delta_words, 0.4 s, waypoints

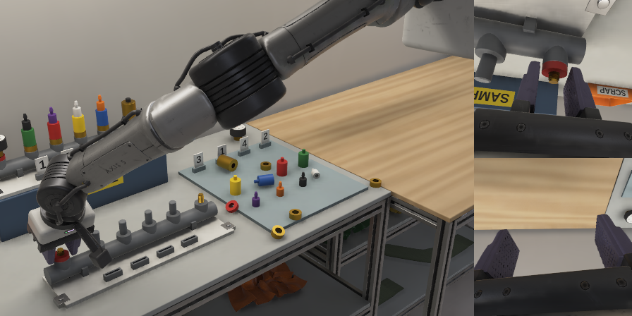R 311 371 1536, 0 100 0, -66 0 -75, 94. L -315 597 866, -28 90 34, -77 0 -63, 32. Base. Camera 1428, 0 44 90, 100 1 0

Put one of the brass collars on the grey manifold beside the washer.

R right 0 L right 3 up 6 away 1 tipaway 0 open 10 B500500500
